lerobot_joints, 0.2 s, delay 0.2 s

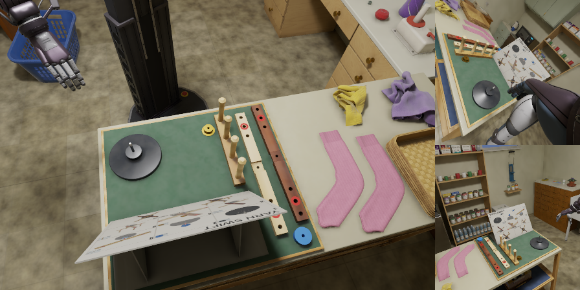R joints 67 124 -90 127 85 -30 5, 269 -442 1113, 0 0 -100, 100 0 0, 81, tips 13 -10 103, 18 89 104, 3 90 105, -11 90 102, -24 88 86. Torso joints 825. Base. Camera 924 -553 1678, -34 38 -86, 69 72 4
{"j1.pos": 66.9, "j2.pos": 123.8, "j3.pos": -89.9, "j4.pos": 126.5, "j5.pos": 85.4, "j6.pos": -30.0, "j7.pos": 5.4, "grip.pos": 100, "thumb_x.pos": 12.5, "thumb_y.pos": -10.4, "thumb_z.pos": 103.3, "index_x.pos": 17.8, "index_y.pos": 89.0, "index_z.pos": 104.3, "middle_x.pos": 3.3, "middle_y.pos": 89.6, "middle_z.pos": 105.3, "ring_x.pos": -10.6, "ring_y.pos": 89.9, "ring_z.pos": 102.2, "little_x.pos": -23.7, "little_y.pos": 87.8, "little_z.pos": 85.8, "t1.pos": 825.4, "forward.pos": 0.0, "left.pos": 0.0, "turn_left.pos": 0.0}

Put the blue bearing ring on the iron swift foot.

{"j1.pos": 66.9, "j2.pos": 124.3, "j3.pos": -90.0, "j4.pos": 127.0, "j5.pos": 85.2, "j6.pos": -30.0, "j7.pos": 5.4, "grip.pos": 100, "thumb_x.pos": 12.5, "thumb_y.pos": -10.3, "thumb_z.pos": 103.3, "index_x.pos": 17.8, "index_y.pos": 89.0, "index_z.pos": 104.3, "middle_x.pos": 3.3, "middle_y.pos": 89.6, "middle_z.pos": 105.3, "ring_x.pos": -10.6, "ring_y.pos": 89.9, "ring_z.pos": 102.2, "little_x.pos": -23.7, "little_y.pos": 87.8, "little_z.pos": 85.8, "t1.pos": 825.4, "forward.pos": 101.1, "left.pos": 32.7, "turn_left.pos": 10.7}
